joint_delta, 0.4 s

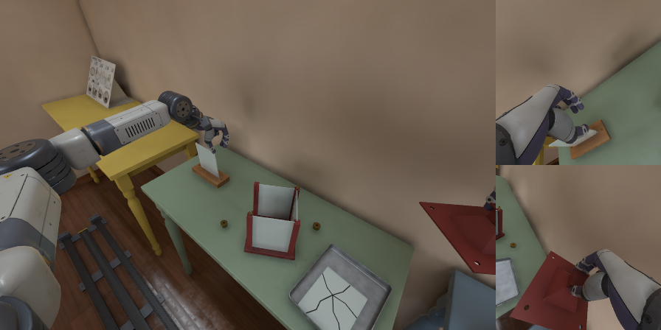R joints 99 76 -80 119 79 -71 34, 513 -309 1102, 7 1 -100, 98 20 7, 24, tips 13 33 126, 24 73 128, 4 71 129, -10 40 66, -22 39 59. L joints 80 58 -77 78 85 -52 -2, 679 357 984, 8 -3 -100, -93 36 -8, 30, tips 15 -25 125, 23 -69 125, 6 -70 125, -10 -40 66, -21 -39 59. Torso joints 681. Base. Camera 130 31 1404, 73 28 -62, 36 -93 0

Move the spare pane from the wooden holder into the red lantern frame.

R501500501500501499500485t503537485i498482496m500483495r500500499l501500500 L449478561321609543284499t500500500i500500500m500500501r500500500l500500499 B500500500
